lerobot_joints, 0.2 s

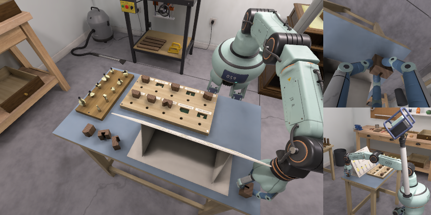R joints -10 63 31 -11 72 18, 695 83 18, 11 -14 -98, 99 -9 12, 24, tips 0 -18 146, 19 10 146, -19 10 146. Torso joints 215. Base. Camera 912 -146 612, -57 -23 -79, -36 93 -1
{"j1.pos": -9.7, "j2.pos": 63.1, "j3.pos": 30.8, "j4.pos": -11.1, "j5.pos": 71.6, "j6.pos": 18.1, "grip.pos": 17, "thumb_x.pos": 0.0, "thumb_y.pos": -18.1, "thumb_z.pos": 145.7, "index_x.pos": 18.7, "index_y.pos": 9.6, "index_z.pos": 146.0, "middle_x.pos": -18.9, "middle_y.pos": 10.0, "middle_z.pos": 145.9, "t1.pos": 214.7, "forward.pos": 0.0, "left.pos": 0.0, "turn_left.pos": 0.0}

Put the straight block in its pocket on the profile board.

{"j1.pos": -10.5, "j2.pos": 58.1, "j3.pos": 37.9, "j4.pos": -11.5, "j5.pos": 69.6, "j6.pos": 19.5, "grip.pos": 7, "thumb_x.pos": 0.0, "thumb_y.pos": -15.0, "thumb_z.pos": 144.1, "index_x.pos": 11.8, "index_y.pos": 6.6, "index_z.pos": 143.3, "middle_x.pos": -13.3, "middle_y.pos": 7.7, "middle_z.pos": 143.7, "t1.pos": 214.8, "forward.pos": 0.0, "left.pos": -0.1, "turn_left.pos": 0.0}
